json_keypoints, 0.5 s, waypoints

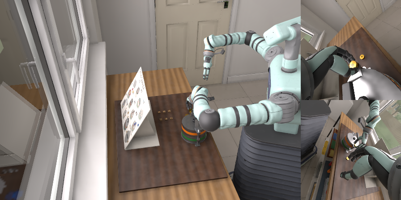R 429 -225 1015, 1 0 -100, 8 100 0, 48, tips 13 9 105, 20 69 106, 5 69 105. L 474 20 929, -1 1 -100, -63 78 1, 19, tips 13 -24 104, 20 -56 105, 5 -56 105. Base. Camera 279 1259 1954, 26 -75 -61, -95 -30 -4
{"right": {"points": [428.3, -224.9, 1135.2, 426.2, -258.2, 1015.1, 431.8, -190.9, 1015.3], "thumb": [12.9, 9.3, 104.7], "index": [20.3, 69.3, 105.6], "middle": [5.4, 69.4, 105.5]}, "left": {"points": [474.4, 19.0, 1049.2, 461.1, 35.7, 929.4, 486.0, 5.1, 928.9], "thumb": [12.8, -24.0, 103.9], "index": [20.2, -56.0, 105.0], "middle": [5.2, -56.1, 104.7]}, "base": [0.0, 0.0, 0.000]}

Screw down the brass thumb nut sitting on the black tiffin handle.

{"right": {"points": [428.2, -225.0, 1135.1, 426.1, -258.4, 1015.0, 431.7, -191.0, 1015.2], "thumb": [12.9, 9.5, 104.7], "middle": [5.4, 69.8, 105.5]}, "left": {"points": [473.6, 19.1, 1049.8, 478.1, 30.6, 929.8, 470.0, 7.7, 929.7], "thumb": [13.5, -30.5, 101.8], "index": [19.8, -52.3, 104.1], "middle": [5.3, -52.1, 103.7]}, "base": [0.0, 0.0, 0.001]}
